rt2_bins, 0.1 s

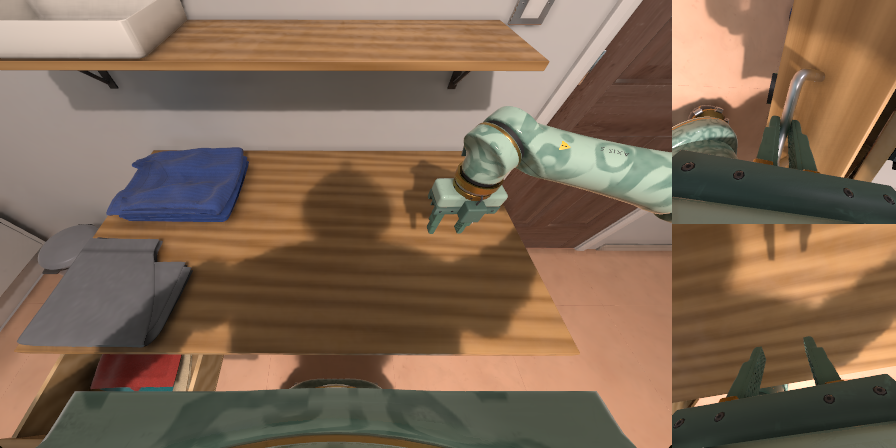R 431 -231 940, 1 0 -100, 1 -100 0, 48. L 19 475 660, 68 2 -73, 73 1 68, 12. Base. Head 0 54. Camera 139 0 1358, 58 0 -81, 0 -100 0

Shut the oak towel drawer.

0 128 128 128 128 128 128 143 137 128 128 128 128 128 255 128 128 128 128 128
